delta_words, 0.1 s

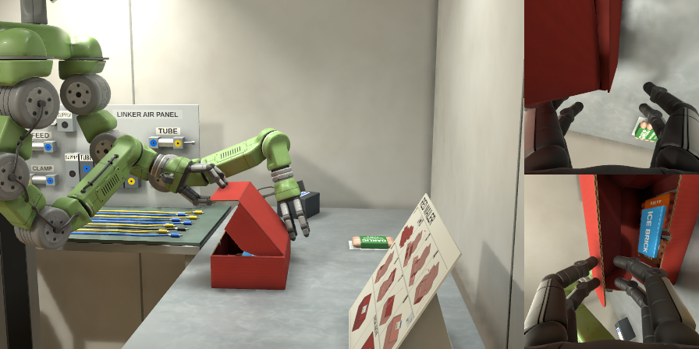R -116 334 1636, 91 41 -8, -41 91 4, 21, tips 18 -27 146, 18 11 146, -18 12 146, -18 -26 146. L 100 461 1713, 29 94 -20, 9 18 98, 91, tips 19 53 147, 18 -54 146, -18 -53 147, -18 53 147. Base. Camera 531, 0 17 98, 100 1 0

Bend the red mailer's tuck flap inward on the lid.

R left 1 up 16 away 1 tipaway 1 tipleft 9 open 24t500497500i500518501m500517501r500497500 L right 0 tipaway 0 open 1t500500501i500499500m500501500r500500500 B500500500
